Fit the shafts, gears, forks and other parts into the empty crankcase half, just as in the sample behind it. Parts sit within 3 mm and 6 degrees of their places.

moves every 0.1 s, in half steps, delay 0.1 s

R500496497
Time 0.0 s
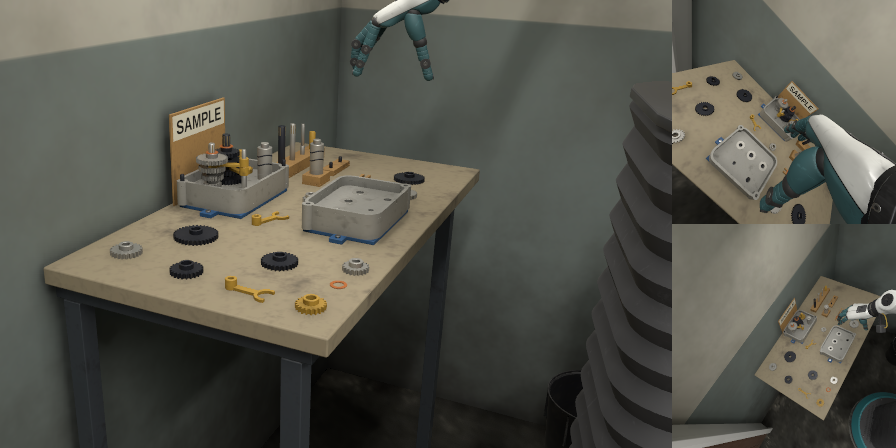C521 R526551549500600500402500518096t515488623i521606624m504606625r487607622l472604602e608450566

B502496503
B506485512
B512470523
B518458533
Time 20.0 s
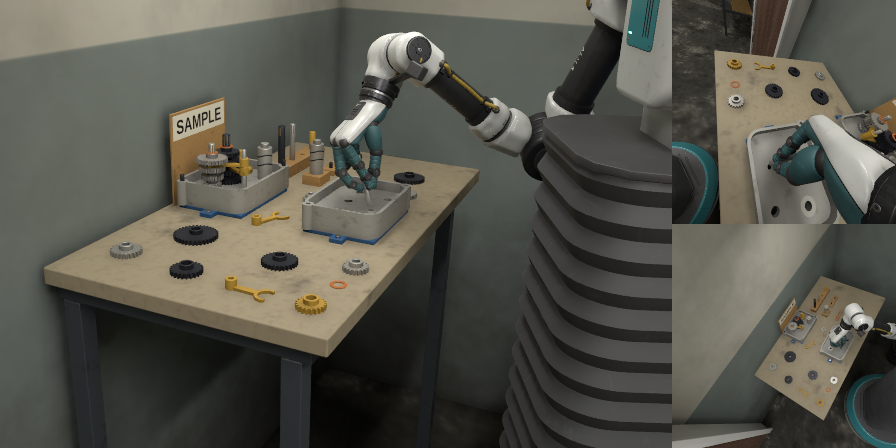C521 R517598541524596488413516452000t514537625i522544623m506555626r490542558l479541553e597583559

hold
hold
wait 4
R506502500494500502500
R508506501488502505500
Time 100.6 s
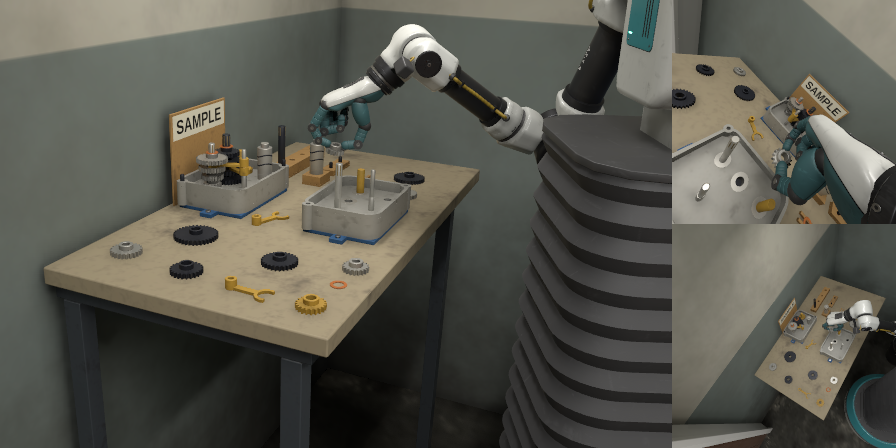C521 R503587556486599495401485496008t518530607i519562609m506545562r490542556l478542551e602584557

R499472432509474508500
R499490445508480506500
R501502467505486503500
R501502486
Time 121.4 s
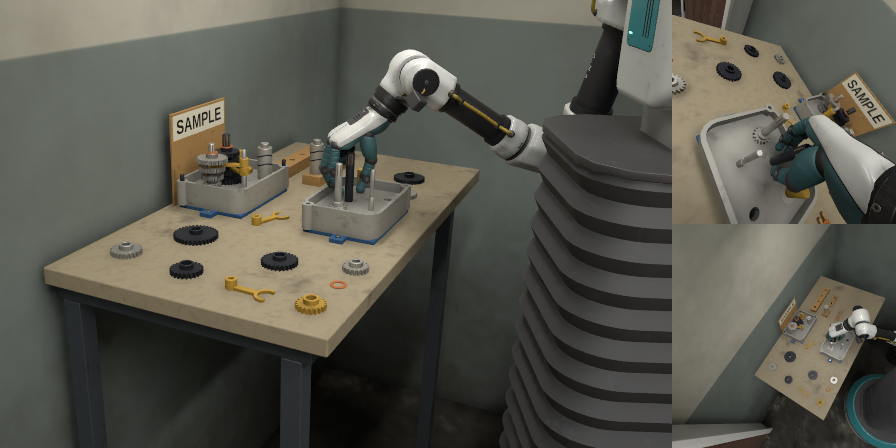C521 R511603552501600501402501481024t516527625i524566626m506566625r490541559l478540554e606586553

Rl501499504
Rr500499505
Rr500500502
Rr500500502l500500502
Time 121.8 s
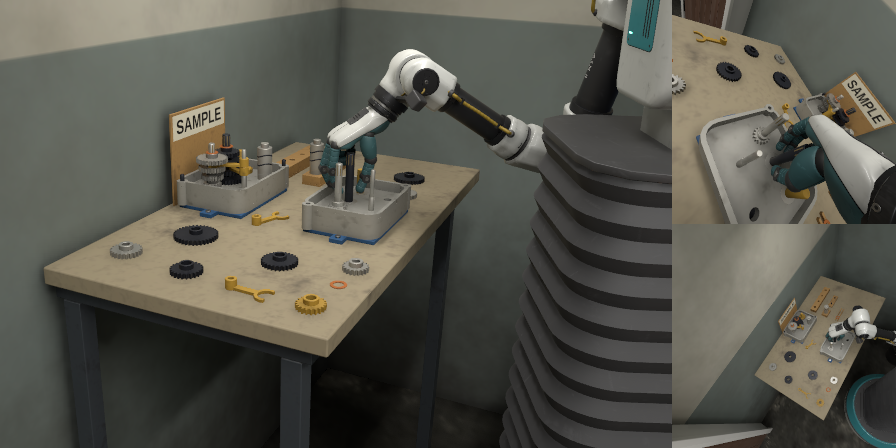C521 R510603552501600501402501481022t515528625i523566626m506566625r490540565l479539559e606586552

hold
R501494499l500500501
R501472499
R500446497
R499422499
R500410497
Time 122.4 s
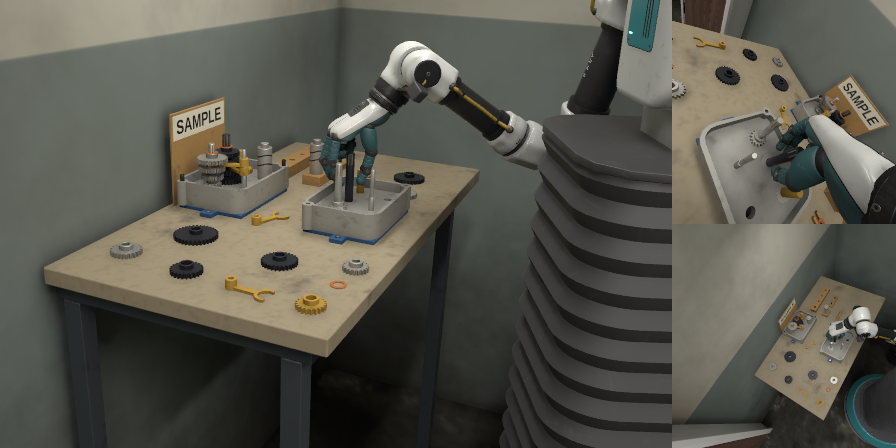C521 R510597552500600501402501481022t515528625i523566626m506566625r490541566l479539560e604586554

R500418497
R501438499
R501464499
hold
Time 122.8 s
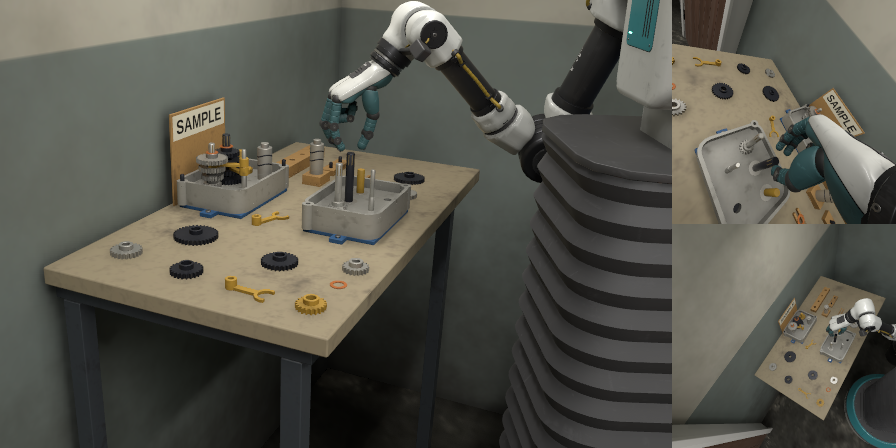C521 R510581552500600501402501481022t515528625i523566626m506566625r490541566l479539560e594583558

R500496497
hold
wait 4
R499498496
hold
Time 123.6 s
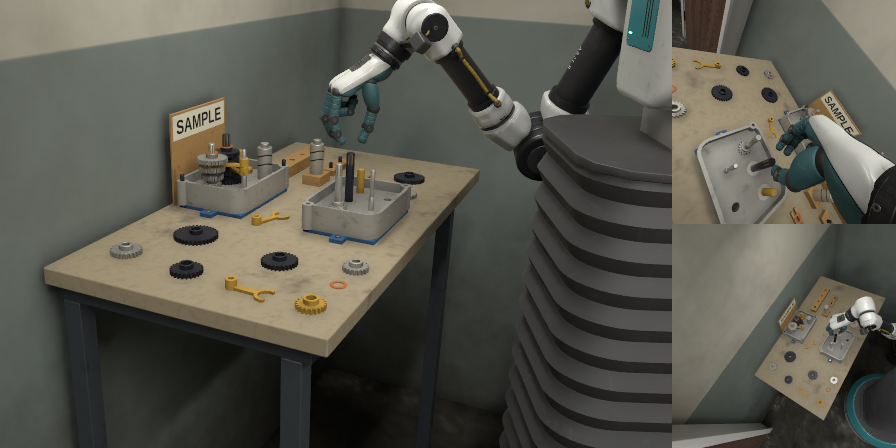C521 R510580552501600501402501481022t515528625i523566626m506566625r490541566l479539560e594583557

hold
hold
Rt499499500i500502500m500499499
Rt499491502i499512502m500492494
Rt500476502i497526502m499479476
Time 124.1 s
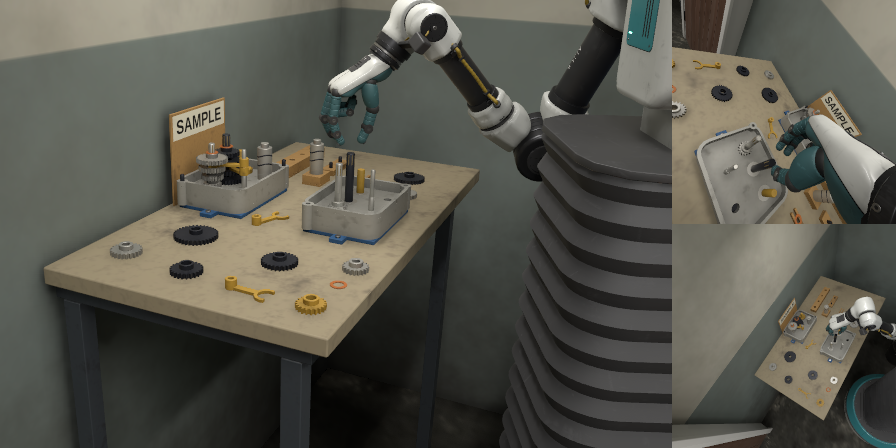C521 R510580552501600501402501481023t515528625i523567626m506565625r490541566l479539560e594583557

Rt500466500i494534499m500479459
Rt501469497i493528496m500488462
Rm501499475
Rm501500489
